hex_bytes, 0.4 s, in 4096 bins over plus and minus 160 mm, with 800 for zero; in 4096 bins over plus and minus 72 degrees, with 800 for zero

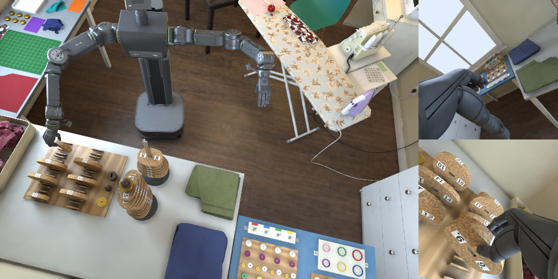R -735 1388 595, -6 100 4, -38 2 -92, 17, tips 14 24 104, 18 53 106, 3 53 105, -10 52 102, -23 51 92. L 349 1119 766, 1 98 -21, -6 21 98, 81, tips 13 10 103, 18 -89 104, 3 -90 105, -11 -90 102, -24 -88 86. Base. Camera 1569, 7 90 42, 100 -8 0

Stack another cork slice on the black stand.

98F7285B2860958941FA8800800800800800800800800800800800800800800800800800800800800800000800800800800800800800800800800800800800800800800800800
